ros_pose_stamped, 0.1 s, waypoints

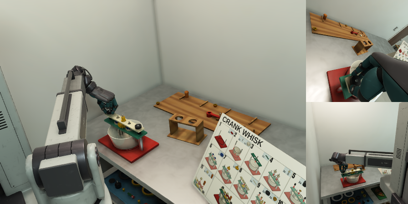R 385 517 1007, 2 1 -100, 78 -63 1, 19, tips 12 28 122, 24 60 122, 3 63 123, -8 29 64, -17 32 56. Base. Camera -40 -710 1701, 42 78 -47, 84 -52 -11
pose: {position: {x: 0.3855, y: 0.5171, z: 1.0075}, orientation: {x: 0.902, y: 0.431, z: 0.012, w: 0.002}}
gripper: {position: 0.0192}
thumb: {thumb_x: 0.0121, thumb_y: 0.0276, thumb_z: 0.1217}
index: {index_x: 0.0241, index_y: 0.0603, index_z: 0.1225}
middle: {middle_x: 0.0026, middle_y: 0.0632, middle_z: 0.1233}
ring: {ring_x: -0.0080, ring_y: 0.0288, ring_z: 0.0639}
little: {little_x: -0.0171, little_y: 0.0315, little_z: 0.0562}
base: {forward: 0.0000, left: 0.0000, turn_left: 0.000}

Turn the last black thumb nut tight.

pose: {position: {x: 0.3852, y: 0.5172, z: 1.0086}, orientation: {x: 0.899, y: 0.438, z: 0.012, w: 0.003}}
gripper: {position: 0.0199}
thumb: {thumb_x: 0.0126, thumb_y: 0.0272, thumb_z: 0.1215}
index: {index_x: 0.0244, index_y: 0.0612, index_z: 0.1224}
middle: {middle_x: 0.0026, middle_y: 0.0640, middle_z: 0.1233}
ring: {ring_x: -0.0080, ring_y: 0.0288, ring_z: 0.0649}
little: {little_x: -0.0165, little_y: 0.0315, little_z: 0.0569}
base: {forward: 0.0000, left: -0.0001, turn_left: 0.000}
